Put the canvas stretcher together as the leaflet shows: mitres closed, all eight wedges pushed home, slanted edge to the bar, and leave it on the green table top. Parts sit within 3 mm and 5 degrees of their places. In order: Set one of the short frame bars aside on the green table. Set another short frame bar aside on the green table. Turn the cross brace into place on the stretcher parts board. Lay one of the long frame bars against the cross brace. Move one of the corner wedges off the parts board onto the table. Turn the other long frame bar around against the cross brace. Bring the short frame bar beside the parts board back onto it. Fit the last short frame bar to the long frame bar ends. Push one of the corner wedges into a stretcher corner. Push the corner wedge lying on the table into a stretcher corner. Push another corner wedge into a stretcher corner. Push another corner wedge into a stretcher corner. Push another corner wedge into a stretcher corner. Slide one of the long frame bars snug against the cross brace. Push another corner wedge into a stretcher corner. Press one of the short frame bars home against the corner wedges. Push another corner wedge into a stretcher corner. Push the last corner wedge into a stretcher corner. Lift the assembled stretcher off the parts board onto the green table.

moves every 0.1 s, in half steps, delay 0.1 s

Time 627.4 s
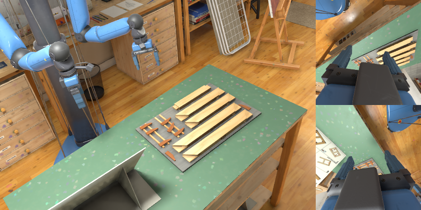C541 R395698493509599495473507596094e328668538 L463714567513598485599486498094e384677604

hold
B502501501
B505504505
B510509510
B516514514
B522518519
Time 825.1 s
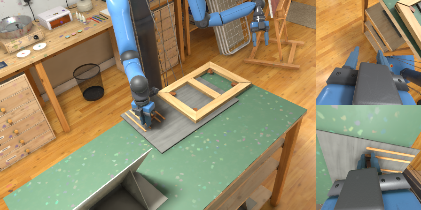C541 R460748501500600500410500543017e441705577 L621738627499579438400500502055e543707664

R579498541500398498500
R579498541500396498500
R579498541500396498500
R579498541500396498500
R579498541500398498500
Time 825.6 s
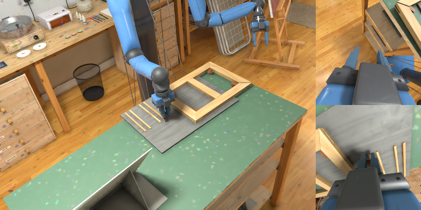C541 R482748512501600500415501447017e446706582 L621738627499579438400500502055e543707664

R579498541500398498500
R579498541500396498500
R579500541499396496500
R579500541499398496500
R579498541498398498500
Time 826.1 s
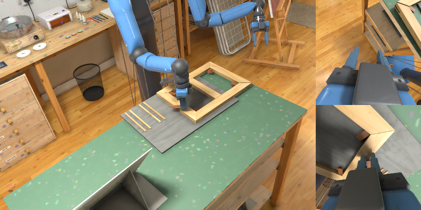C541 R505747524502600501500501400017e453705583 L621738627499579438400500502055e543707664

R581496541498396498500
R577500541500400498500
R559506528500422498500
R536516515499448496500
R514526502500474498500
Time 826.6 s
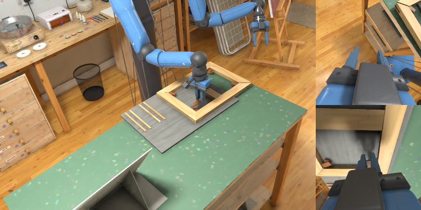C541 R525748534502600502579500439017e462702582 L621738627499579438400500502055e543707664

R501530494
R497520494
hold
hold
R500498500
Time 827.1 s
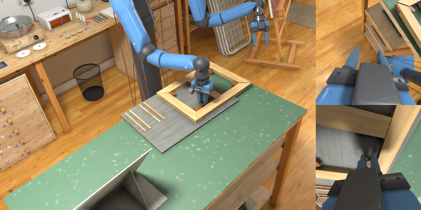C541 R527754534502600502586499449017e463702581 L621738627499579438400500502055e543707664

hold
hold
R496500497500498498509
R495500495498496498500
R495500495
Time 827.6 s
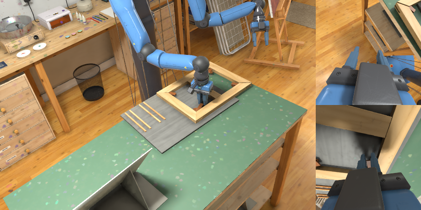C541 R527753533503600502586498450017e462702581 L621738627499579438400500502055e543707664

R494500497
hold
R496500497
R496498497
hold
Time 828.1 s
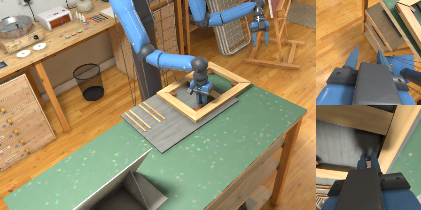C541 R526753533503600501587498450017e462702582 L621738627499579438400500502055e543707664

R498498498
R496498497500500502500
R496502497499500504500
R496504497497500504500
hold
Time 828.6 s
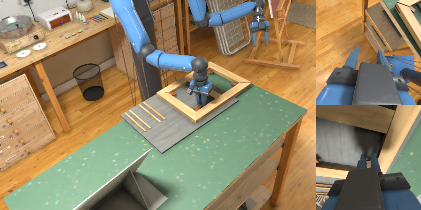C541 R525754532501600501587499450017e462702581 L621738627499579438400500502055e543707664

hold
hold
R500500500
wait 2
R495500495500500502509
R489500490
R487500488
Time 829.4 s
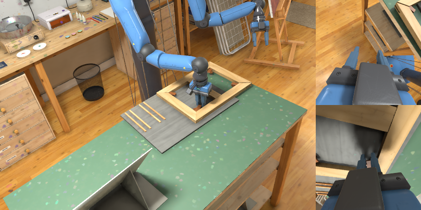C541 R524754531500600500587500450017e462702581 L621738627499579438400500502055e543707664

R487500488498500500500
R487500490
R489500490
R493500493
hold
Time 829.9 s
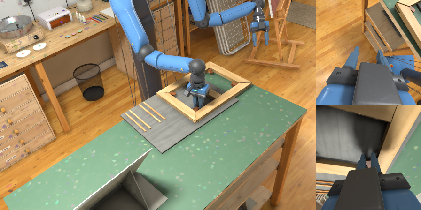C541 R521754528500600499587499450018e460702581 L621738627499579438400500502055e543707664

hold
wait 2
R500498502500500500510
R500498502500500500503
R500500500
hold
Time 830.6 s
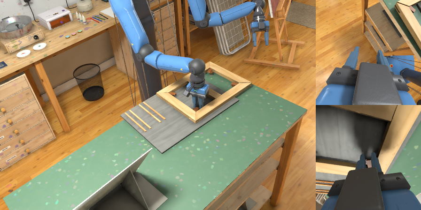C541 R521754528500600499587500450026e460702581 L621738627499579438400500502055e543707664

hold
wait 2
R501490504500500500537 L470502480505490495503
R503478508500502500500 L441506460509478491500
R495454507498512498500 L428506452509474491500
R485436504493528493500 L428502452507476491500
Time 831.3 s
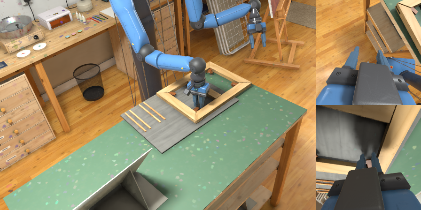C541 R521752529500600499586500450021e461702581 L615739623506581442400503494057e533708664

R473454506488558484500 L428504452505476491500
R462484509483584476500 L430504452503474492500
R456498510484594470500 L429504454501474496500
R456498510489594464500 L430504452496476497500
R457498508491592459500 L428504450494476499500
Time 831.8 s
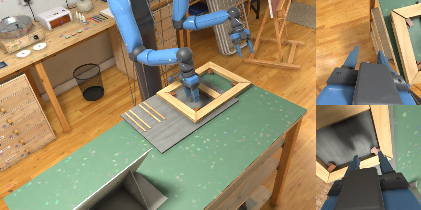C541 R513743531513598483541480411058e448707591 L595740609526583450405511470058e509707671

R455498508494590455500 L428504450492476503500
R457498508498588451500 L428504450489476505500
R456498510503586448500 L428506452489474507500
R456504510505582444500 L430512452489476509500
R460510509505572444500 L435516455489480509500
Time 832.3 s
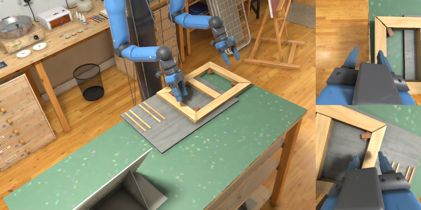C541 R501742534530587461449480416058e427708611 L575741596536580452415507447058e506704688

R475508505503544464500 L461512473491488507500
R492502501502514488500 L489504490496496503500
hold
R502500500500500500500 L500500500
R500500500
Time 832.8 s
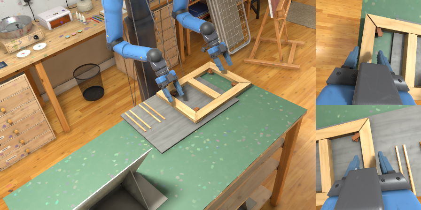C541 R495743535538579451421500439058e418705621 L566743589538579451421500439058e512704691

hold
hold
hold
R504516497 L506516497
R507532491 L509532495
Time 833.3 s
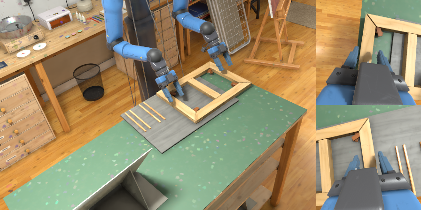C541 R495743535538579451421500439058e418705621 L566743590538579451421500439058e512704691

R507534491 L509534493500498500500
R507530493 L507530493
R505528493 L505528493
R505526495 L505524495
R503514496 L502514498
